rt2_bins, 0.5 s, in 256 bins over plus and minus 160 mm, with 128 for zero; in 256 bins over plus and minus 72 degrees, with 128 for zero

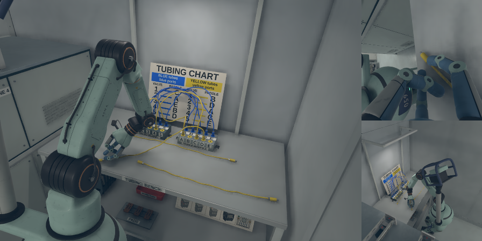R 288 120 40, -45 61 -65, 38 -52 -76, 29, tips 0 29 102, 17 10 147, -17 10 147. Base. Camera -447 -423 712, 84 22 -49, 28 -96 4

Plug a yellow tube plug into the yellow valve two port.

0 123 136 110 128 128 128 204 128 128 128 128 128 128 128 128 128 128 128 128
